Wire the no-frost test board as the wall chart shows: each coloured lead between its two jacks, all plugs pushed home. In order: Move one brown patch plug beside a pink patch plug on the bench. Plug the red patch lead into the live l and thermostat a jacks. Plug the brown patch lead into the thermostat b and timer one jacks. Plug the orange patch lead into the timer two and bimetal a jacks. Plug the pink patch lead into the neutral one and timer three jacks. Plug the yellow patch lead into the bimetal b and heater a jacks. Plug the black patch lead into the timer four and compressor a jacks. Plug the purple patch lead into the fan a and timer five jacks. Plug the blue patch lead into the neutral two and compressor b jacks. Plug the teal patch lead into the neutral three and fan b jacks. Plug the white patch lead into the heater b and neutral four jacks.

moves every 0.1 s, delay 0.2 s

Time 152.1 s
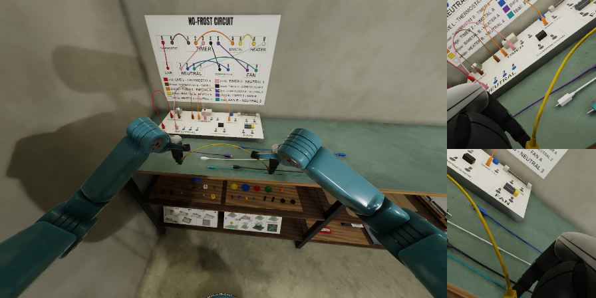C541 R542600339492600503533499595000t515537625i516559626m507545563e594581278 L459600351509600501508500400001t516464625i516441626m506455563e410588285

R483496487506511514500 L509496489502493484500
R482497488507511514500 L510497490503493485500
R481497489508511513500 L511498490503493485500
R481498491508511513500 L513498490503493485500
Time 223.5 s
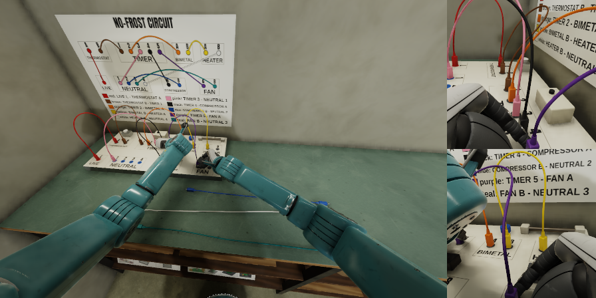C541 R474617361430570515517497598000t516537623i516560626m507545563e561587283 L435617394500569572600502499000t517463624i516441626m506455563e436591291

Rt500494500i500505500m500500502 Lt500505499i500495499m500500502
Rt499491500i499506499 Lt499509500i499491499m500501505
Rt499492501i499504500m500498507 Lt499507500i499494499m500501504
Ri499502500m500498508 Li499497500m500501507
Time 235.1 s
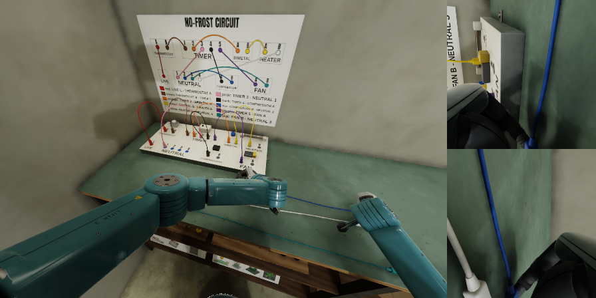C541 R630626310568571481528499596000t515537624i516559626m506544572e606600225 L513626344432571520472500404001t515464622i516442624m507456564e468575297

Rm500500497 Lt501490497i501510497
hold
R497496499501500504500t501514496m500500497 L497495501500500496500
R491484501505500511500 L492483502499500489500
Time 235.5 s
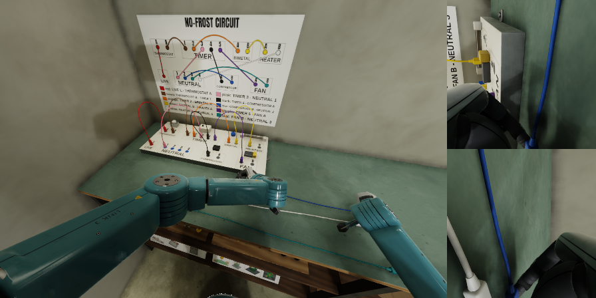C541 R630626310568571481528499596000t515538624i516559626m506544568e606600226 L513626344432571520472500404000t515464623i516442624m507455563e469575297

R483473504509500515500t501512496i502485495m500500497 L485473504499500484500t501492497i501509497
R475471506510500516500t501509497i501490497m500500497 L478471506500499482500t501493498i501508498e453493516
R470474508509500516500t502510497i502489497m500501498 L473475507500499483500t501492497i501509497e451494512
R466477509508501516500t501508498i501492497 L470478508499498484500t501490497i502511496e450496507
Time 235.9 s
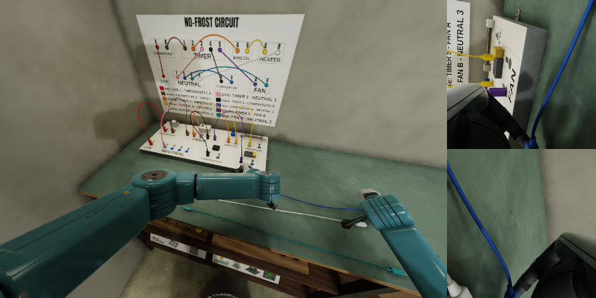C541 R626621310559580486528497596000t515536625i516558626m506544565e605600225 L510621344442579520472503404000t515464623i516442624m507455563e459574300

R462480510508501515500 L467480508499498485500e451498502
R460483511507501513500 L464483509499498486500i502511496e451498498
R459486511506500512500m500500501 L464486509499498487500t502489497e453498495
R459488511506501512500 L464488509499498488500e455498492
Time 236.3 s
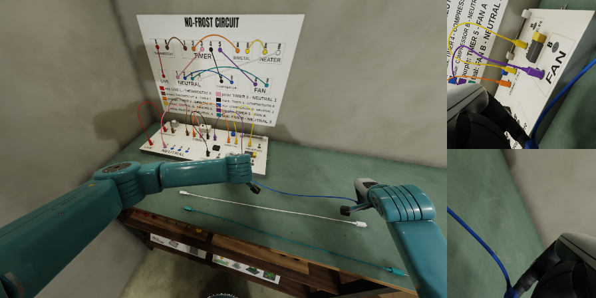C541 R612611314539592497530491595001t515536625i516558626m506545563e601603231 L498611347462591518475509404000t515464623i516442624m507455562e438572304

R458489511505501511500 L465489509499498489500e457497490
R459489512505501511500 L464490509499497489500t501491497i501509497
R458491512505500511500 L465491509499497489500t500496499i500505499
R458492511505501510500 L465492509499497489500t500497499i500503499
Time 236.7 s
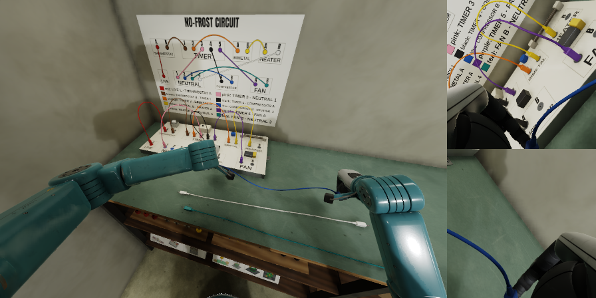C541 R594606319523597504533488594001t515536625i516558626m507545564e592606240 L484606351479596517480512403000t516464623i516442624m507455563e419571301

R457492511504501510500 L466492509499497489500m500500501
R457493512504501510500e477501517 L466493508499497489500
R458494512504501510500e487498516 L466494509499497489500t501496499i501505499
R458495512504501510500e494495516 L467494508499497490500
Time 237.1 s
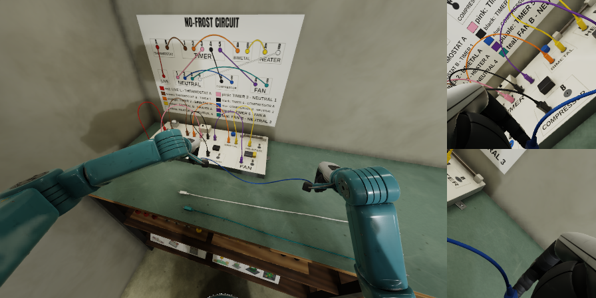C541 R576603324509599511536487592001t515536625i516558626m507545564e581608248 L470602355494599515486514402001t515465624i516441625m507455563e403570294

R457495512504501510500t502510497i502490497m500500499e494494516 L468494508499497490500
R457495512504502510500t502512496i502488496e496492517 L468495508498496489500
R457495511503502510500t502513496i502487496e500490519 L468496508498496489500
R458496511503502510500t502515495i502486495e501490520 L470497507499496489500
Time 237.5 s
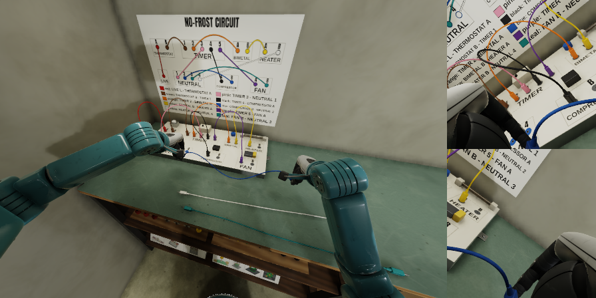C541 R557600330495599516539487591001t515536625i516558626m507545564e577607254 L457600358508599513492514401001t516465624i516442625m507455563e391567286

R458496512504502510500t502516494i503484494e496491519 L471497507499495489500
R457497512504502510500m500500499e495490519 L471497507499495489500
R456497511504502511500e497487520 L472497507499495489500
R457497511504502511500t502515495e498485521 L473497506499494488500
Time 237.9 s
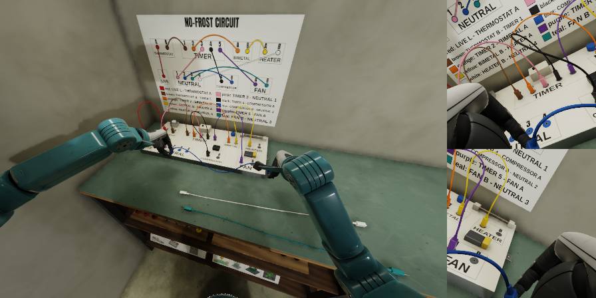C541 R539598335482596521544488589000t515537625i516558626m507545563e576603263 L445598361523597512500512401001t516465624i516442625m507455563e383564278

R458498512503503511500e490488518 L475498505499493488500
R457498512503503511500e478495512 L476498505499493488500
R457498511504504512500e470501505 L478499504499493488500
R457499511505505513500e468503501 L481499503500491487500
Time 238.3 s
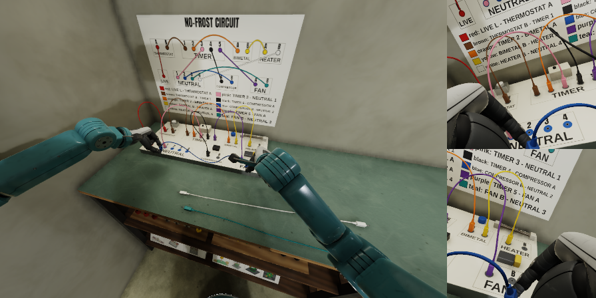C541 R521597340470591527549491587000t515537624i517558626m507545563e573598271 L434597364538592513511510401001t516465624i516442625m507455563e378561272

R458500511505506513500e469502499 L486500502500490486500
R461500510505506513500e476498502 L491501500500489485500
R464500509505506513500e486494506 L496501499500488485500
R468501508506507513500t502513496i501486495e492492509 L502501497501487485500
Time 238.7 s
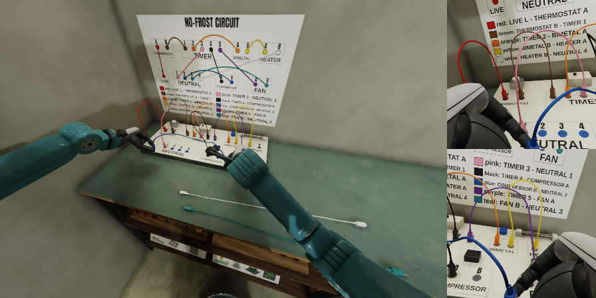C541 R502596345456583535556495583000t515537624i517558626m507545563e560598272 L427596365552583518524506403001t516465624i516442625m507455563e375559267

R477501505505506510500t503512496i501488496e495493508 L504501497501490489500
R489500502t502510497i501489497 L503501497501495494500
R497500501501501502500t502508498i501492498
R500500500500500501500m500500501 L500500500500500500500
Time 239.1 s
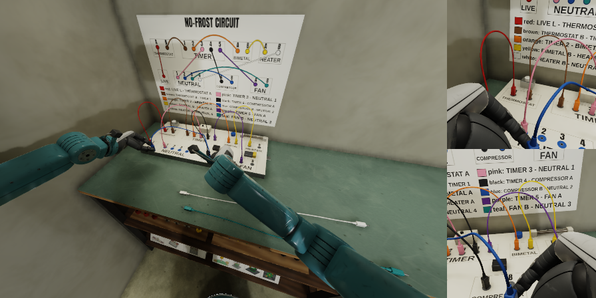C541 R489596348447572545564499577000t515536625i516558626m507545562e556595275 L427596365564572528540500409001t516465624i516442625m507455563e373560263

hold
R501500500m500500502
hold
hold
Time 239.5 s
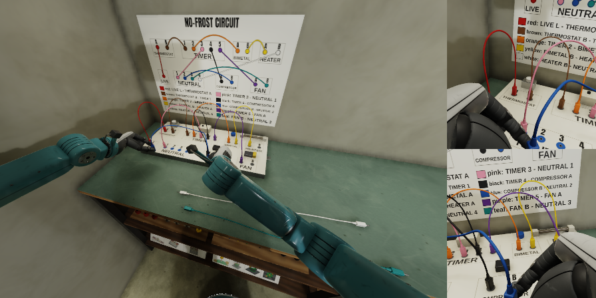C541 R488596348446571546565500576001t516536625i516558626m507545563e555595276 L428596365565570530542500409001t516465624i516442625m507455563e373560263

L501500500
R501500500
hold
hold
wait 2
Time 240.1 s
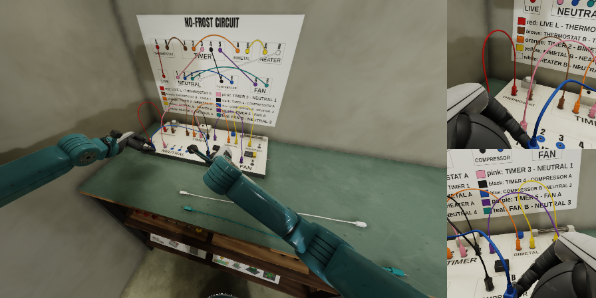C541 R488596349446571546565500576001t516536625i516558626m507545564e556595275 L428596365565571529542500409001t516465624i516442625m507455563e373560263

L501500501e503511499
Le506520498
Rt500508498 Le508525496
Le510526496
Le513528497
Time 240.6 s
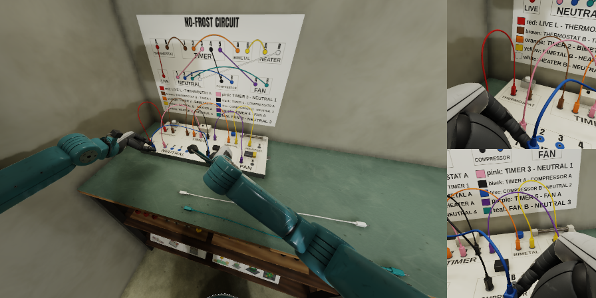C541 R488596348446571546565500576001t516536625i516558626m507545564e556595275 L428596365565571529541500409001t516465624i516442625m507455563e374564263

L500500500e516530498
Le518531499
Le522532500
Le524530501
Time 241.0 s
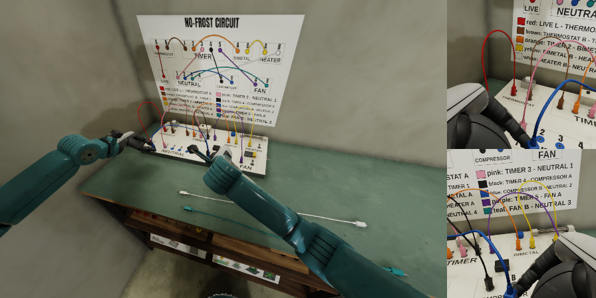C541 R488596349446571546565500576001t515536625i516558626m507545564e556595276 L428596365565570529541500409001t516465624i516442625m507455563e379576262

Le517520501
hold
hold
hold
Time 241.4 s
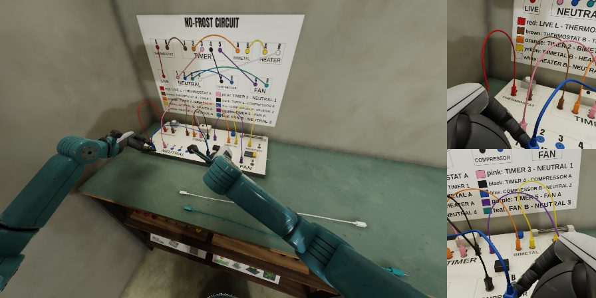C541 R488596348446571546565500576001t515536625i516558626m507545564e556595275 L428596365565570529542500409001t516465624i516442625m507455563e388587262

R500500501 L501500501500499500500
R501500506502500499500e504496504 L502500504501492500500
R503501511503500498500e507494507 L503500508502485500500
R505502513504500498500e509493508 L505501511503481500500t500494498i501506498m500500501
R504502513504500499500e509494507 L505501512503480499500
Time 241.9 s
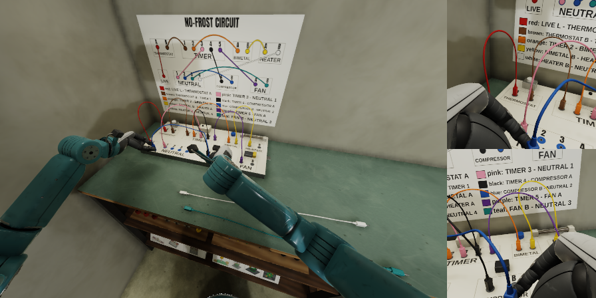C541 R488596349446570546565499576001t515536625i516558626m507545564e556594276 L428596366563570532545500411001t516465624i516442625m507455563e389588262

R504503513503500499500e506495505 L505503511502480499500
R504506512e503497502 L505505510501480500500t500493498i500507498
R504507512e502498501 L506507509501479501500t501492498i501508497m500500499
R503507512 L506508510500479501500t501490498i501510497
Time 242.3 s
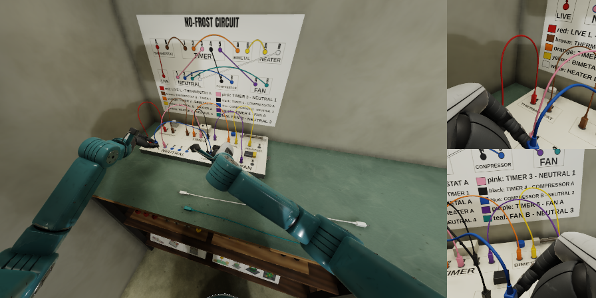C541 R490597355448569550564494576001t515536625i516558626m507545564e559592279 L429597371552568551568502427001t515465623i516442625m507455564e399595265

R503508512 L506509510500480500500t501489497i502511496
R503508511 L506508510500480500500t501488496i502512496
R503508511 L506509510500480500500
R503508511 L507508511500480501500t501487495i502513495
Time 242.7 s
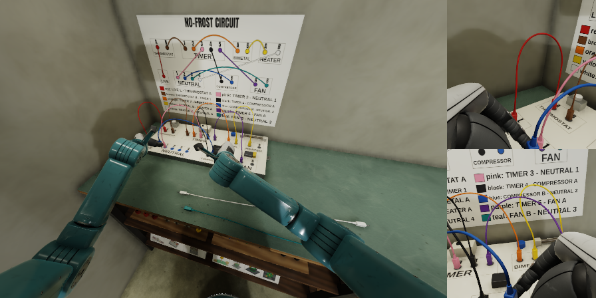C541 R492600360448569550564493576001t515536625i516558626m507545564e559591280 L431600375535568564586503449000t515464624i516442625m507455563e413601270

R503509511 L507509511500480501500t501490497i502512496
R504509512 L507509511500480500500t501488496i502513495e526492520
R504510514 L507510513500481500500t501493498i502509497e518487523
R504511516 L507511516500484500500t501494498i501507498e514483525
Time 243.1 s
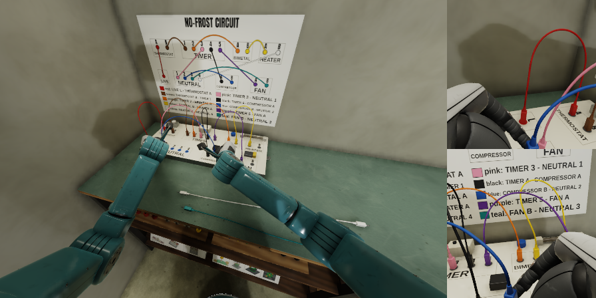C541 R493604365448569550564493576001t515536625i516558626m507545564e559591280 L433604380516568571597503476000t515464624i516442625m507455563e427602276

R505513519 L507514519500490500500t501495499i501506499e511484522
R506513519 L506513519500495500500e509486517
R504509512i502490496 L503509512i501507498m500500501
Rt500508498i502491497 Lt501492498i501508497
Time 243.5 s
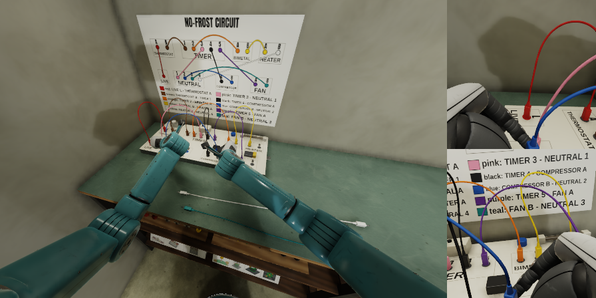C541 R495609371448569550564493576001t515536625i516558626m507545564e558589281 L435608386499568573600503498001t515464624i516442625m507455563e434596286

R500500500 Lt501494498i501507498m500499500
Rt500509497 L500500499i501505498
hold
Lm500501501
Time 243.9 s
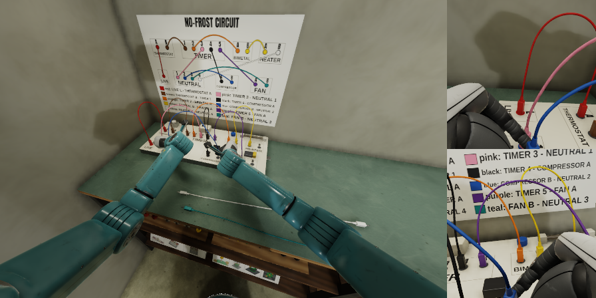C541 R496611375448569550564493576001t515535625i516558626m507545564e558589282 L436610390498568573600503499001t515465624i516442625m507455564e435594288

hold
hold
R499502499499500501500 L500502501
R497504498498500502500 L500504501
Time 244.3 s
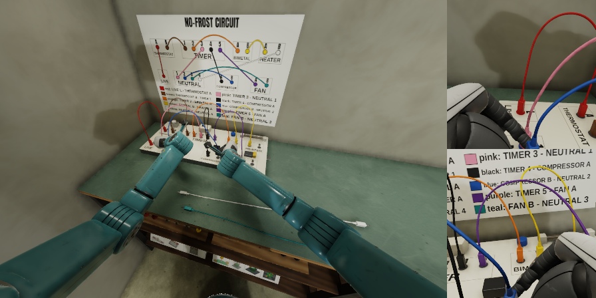C541 R496611375448569550564493576001t514536625i517558626m507545564e558589282 L436611389499568573600503499001t515464624i516442625m507455564e435594288

R497506498t502508498 L500506501
R499506499498500501500 L500507500
R501507500496500502500e502496503 L500507500501500500500
R501506502495500503500e504494505 L500506499502500500500
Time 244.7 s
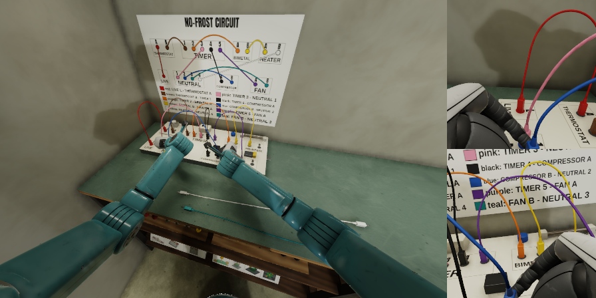C541 R495612374447569549565496576001t514536625i517558626m507545564e557589282 L436612390499568573600503499001t515464624i516441625m507456564e436594288

R501504502496500502500e503495504 L500504499
R501502501498500501500
Rt502510497i501491497 Lt500493498i501508498
R500502500t502512496i501489496m500500499 Lt500495498i500506498
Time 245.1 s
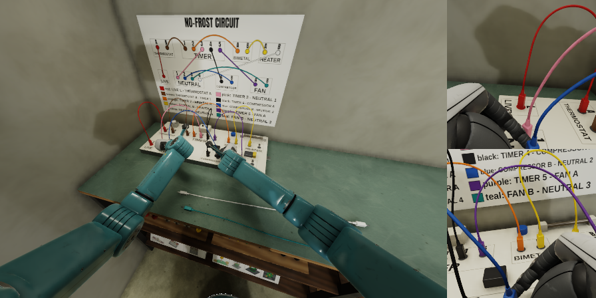C541 R495614374445570545565502576001t515536625i517558626m507545564e558587283 L436614390498567574600503499001t516464624i516442625m507456564e435595287

Rt502513496i501488496 Lt500493498i501508498
R500502500499500500500t503520492i503481492 Lt501487496i502513495
R501502501497500502500t504530486i505471486 L500502500501500501500t502479492i504521491
R501503502496500502500t505533484i506469483 L501504500t503473488i505527487
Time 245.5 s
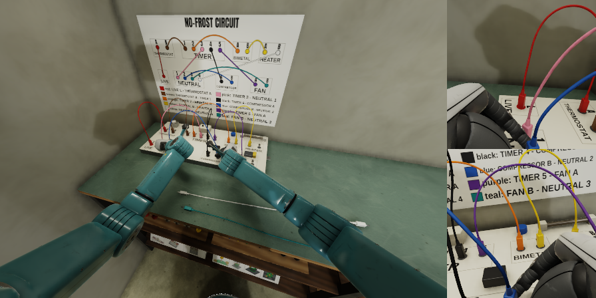C541 R495614374444570545565502576000t515536625i516558626m507545564e558587283 L436614390498567574600503499001t516465624i516442625m507456564e435595287

R501504502496500502500i505468483 L501505500501500500500t504470486i506529485m500499499
R501506501t505531485m500500499 L501506501t503471486
R500509500 L500508501
R500511500499500500500 L500510501
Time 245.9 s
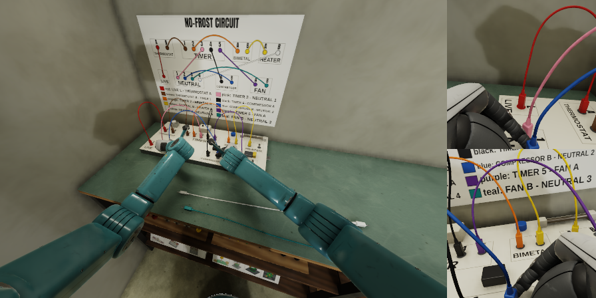C541 R495615375443570542565507576000t515537624i516557626m507545564e558587284 L436615389498566575600504499000t516463623i516443625m507456564e435595287

R499512500 L501511500
R500514500 L501514500
R500517500 L501517501
R499518500 L501518501
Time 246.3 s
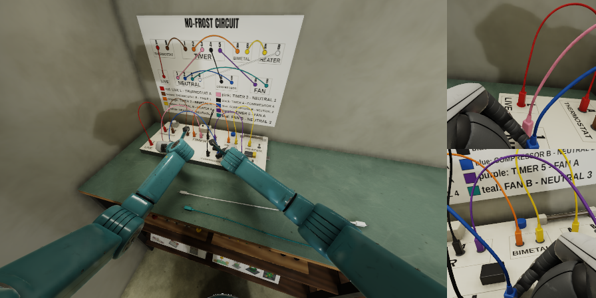C541 R495616375442570542564508576000t516537624i516557626m507545563e558587284 L436616390498565576600504500000t516463623i516442625m507455563e436596287

R499517500
hold
hold
hold
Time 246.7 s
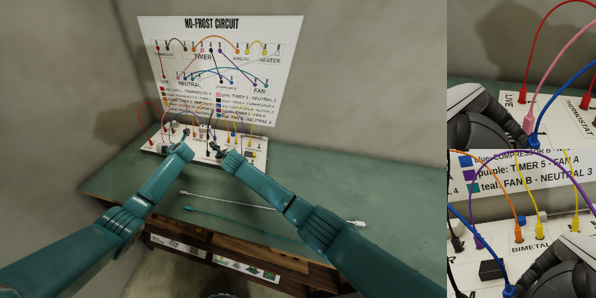C541 R495618376442569542564508576000t519537624i516557626m507545563e557588284 L436618390498564576600504500000t518462623i516442625m507455563e436596287

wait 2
R500506500499500500500 L501506501499500500500
R501502500500500500500t500525490i504476489 L501502500500500500500t500479491i504523490
R501501500t500509497i501491497 L501501500t500493498i501508498
Rt501500500i500501500 Lt500501500i499500500
Rt500499500i499501500 Lt500501500i499499500
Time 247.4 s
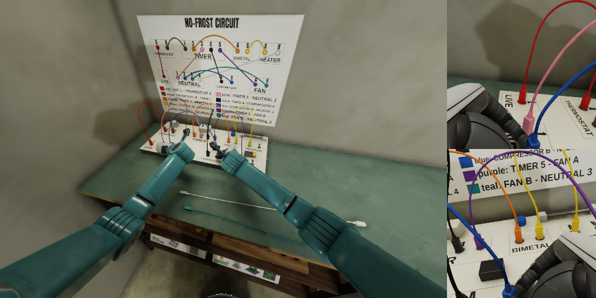C541 R496617375441569543564507576000t518537624i516557626m507545563e558588282 L436618389497564577600504500000t518462623i516442625m507455563e436596286

Rt500499500i499502500 Lt500502499i500499499
Rt500498500i500502500 Li500498499
Rt499495499i499505499m500500502 Lt499506500i499495499m500500502
Rt498491499i500508499 Lt498508501i499493500
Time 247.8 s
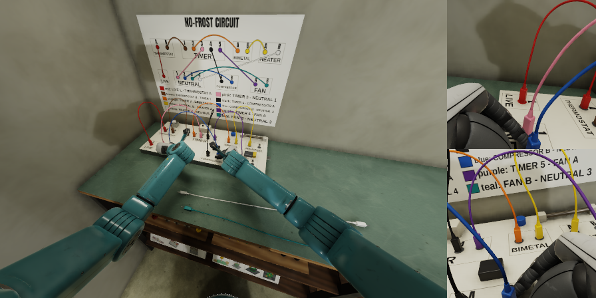C541 R496618374441569542564507576003t519534625i516560626m507545563e558588282 L436618389498565576600504500002t519464623i516439626m507455563e436596285

Rt497493500i499506500m500499507 Lt498507501m500501504
Rm500499504 Lt498504501i500498501m499502508
Rt498500500m500499507 Lt498502501
Rm499500505 Li500501500
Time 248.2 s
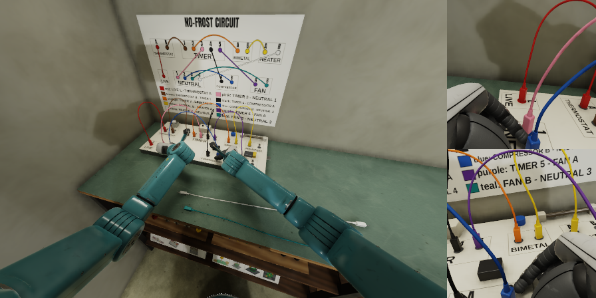C541 R496618374442569542564507576013t517527624i515566625m507545565e558588282 L436618389498565576600504499012t517471624i515433625m507455566e436596285

Rm499500505 Lm500500502
Lm500499502
hold
Rm500500501 L500500500
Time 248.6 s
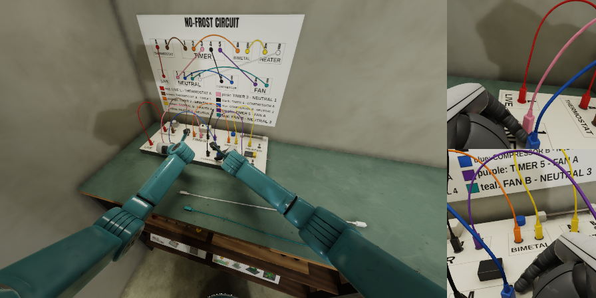C541 R496618374442569542564507576014t515527624i515567626m506543573e558588282 L437618389498564576600504499013t515473625i515433625m506457573e436596285

R502496498 L500497497m500500501
R507490495 L501491491e492502496
R509484491501500499500 L500485486499500499500e488502496
R506481487502500497500 L498481484496500498500
R501481483503500495500e510501499 L495480483494502497500
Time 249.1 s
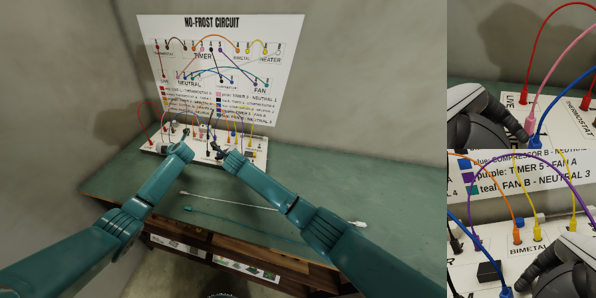C541 R497616373442569543564507576013t515527624i515567626m506543574e560589282 L437616388498564576600504500014t515473625i515433625m506456574e435597285

R496481480503500495500 L493480482494505497500
R495483481502500497500 L492483482495509498500
R494486483 L492486485497514500500
R496490486 L493491487499518500500
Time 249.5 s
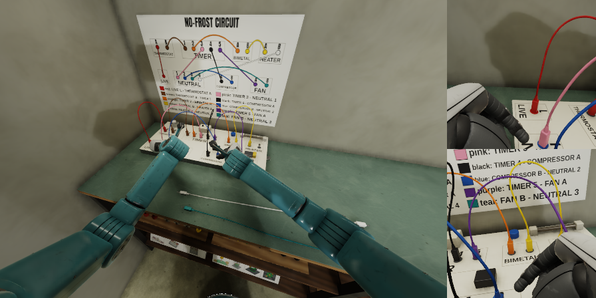C541 R498608367445571545565501576013t515527624i515567626m506543574e564589281 L435608380503569572600500496013t515473625i515433625m506457574e429598282

R496492488 L494492489500519500500
R497492490 L494492490500519500500e467498483
R497492490 L495492490500518500500e467495484
R497493489 L494492490500518500500
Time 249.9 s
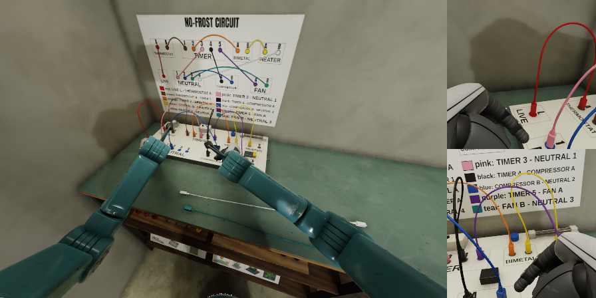C541 R497603361446571546565500576013t515527624i515567626m506543574e564590280 L433603374519571568596500473013t515473625i515433625m506457574e418600275

R496493489 L494493490500519500500
R496492489 L494493491500519500500
R497492490 L495492491500519500500
R497493489e501499501 L495493491500519499500
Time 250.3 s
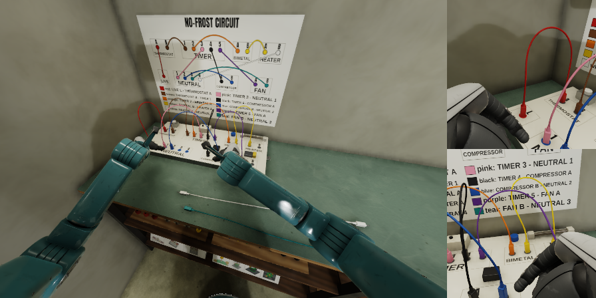C541 R495600356446571546565500576013t515527624i515567626m506543574e564591280 L431600370536571560586500449013t515473625i515433625m506457574e405597269

R497494489 L495494491500519499500
R497496489 L494495490500518500500
R496498488 L494497490500518500500
R496499487 L495500489500519500500
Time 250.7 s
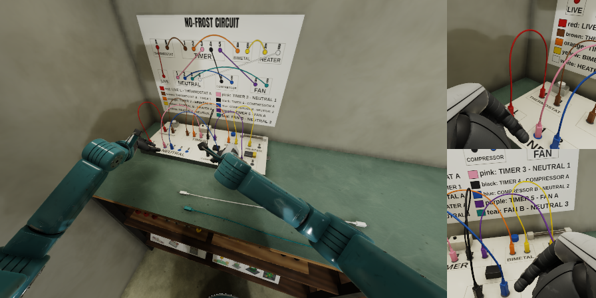C541 R494597352446571546565500576013t515527624i515567626m506543574e564591280 L430597366551571549569500428013t515473625i515433625m506457574e393592263

R496499487 L495500490500519500500
R509500487499500497500 L500500492499516502500
R531500487496498492500e525499498 L509499495499510507500
R549500487494497489500e538496498 L518499498499506512500
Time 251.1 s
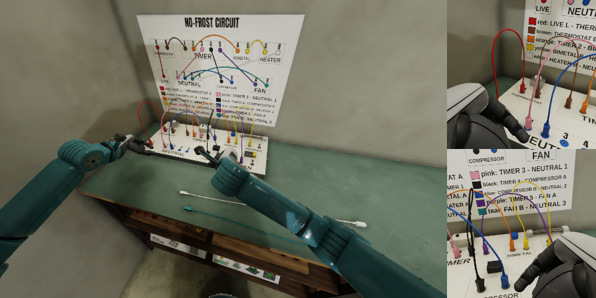C541 R493596347446571546565500576013t515527624i515567626m506543574e563592278 L428597361562571534547500412013t515473625i515433625m506457574e383584258

R555500487493497488500e542493497 L522499499499505514500
R554500487493497488500e541492495 L521500500499505514500
R553500487493497487500e540490493 L520500500499505514500
R554500487493497487500e540489492 L520501499499505515500
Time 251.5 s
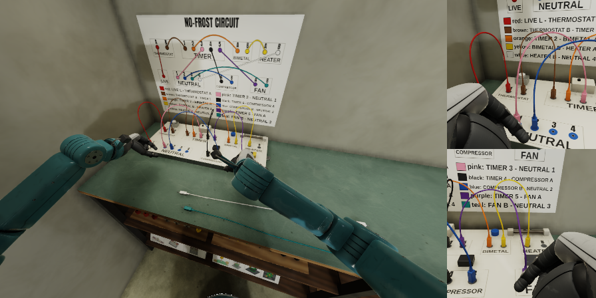C541 R506596341453579540562497578013t515527624i515567626m506543574e576592277 L433597359556578526537504407013t515473625i515433625m506457574e383581262

R554501487492497487500e539487490 L521501499499505515500
R554502487492497486500e538486488 L521501499499505515500
R553501487492497486500e537484485 L521501499499506515500
R553502487492497486500e536483483 L521503499499506516500
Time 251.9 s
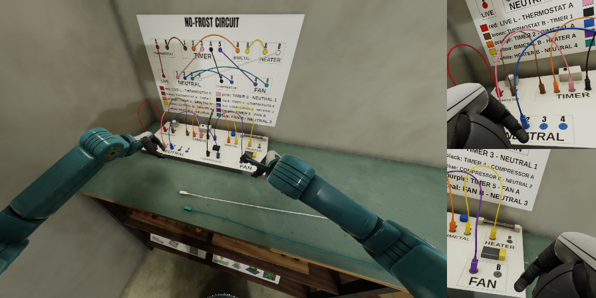C541 R532597335469590529558494582013t515527624i515567626m506543574e593587273 L442597359538590521528510405013t515473625i515433625m506457574e388581270

R553503487492497486500e535482482 L521503499499506517500
R553505487492497485500e533481481 L521504499499506517500
R552505487491497485500 L521504499498506517500
R551505487491497484500 L520505499498506518500
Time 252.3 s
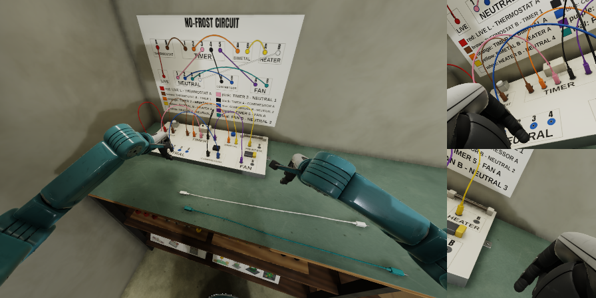C541 R555598329486597518552492585013t515527624i515567626m506543574e608580266 L450599358518597517517514402013t515473625i515433625m506457574e395582279

R550506487491496484500 L520506499499506518500
R549507488491496484500 L521507499499507518500
R548507489491496484500 L520507499499507519500
R545508489491497483500 L519508499499507519500
